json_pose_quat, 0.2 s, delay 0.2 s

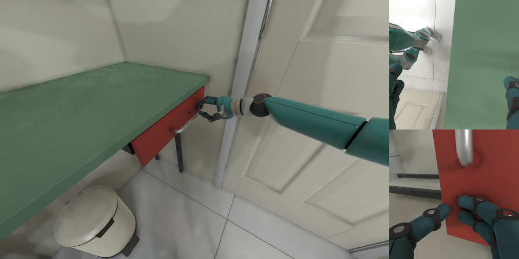R 593 -288 755, 82 43 -39, 34 19 92, 9, tips 0 -14 145, 12 13 146, -12 12 146. L 270 282 987, -6 -5 -100, 81 58 -8, 126, tips 0 75 146, 12 -74 147, -12 -75 146. Base. Head -28 40. Camera 183 -40 1048, 68 -36 -64, -47 -88 0
{"right": {"position": [0.593, -0.288, 0.755], "rotation": [0.288, 0.427, 0.716, 0.472], "gripper": 0.009, "thumb": [0.000, -0.014, 0.145], "index": [0.012, 0.013, 0.146], "middle": [-0.012, 0.012, 0.146]}, "left": {"position": [0.270, 0.282, 0.987], "rotation": [0.014, -0.455, -0.889, 0.038], "gripper": 0.126, "thumb": [0.000, 0.075, 0.146], "index": [0.012, -0.074, 0.147], "middle": [-0.012, -0.075, 0.146]}, "base": [0.000, 0.000, 0.000], "head": [-0.489, 0.698]}

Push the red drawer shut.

{"right": {"position": [0.600, -0.284, 0.754], "rotation": [0.288, 0.427, 0.713, 0.476], "gripper": 0.011, "index": [0.012, 0.015, 0.147], "middle": [-0.012, 0.013, 0.146]}, "left": {"index": [0.012, -0.074, 0.146], "middle": [-0.012, -0.074, 0.146]}}
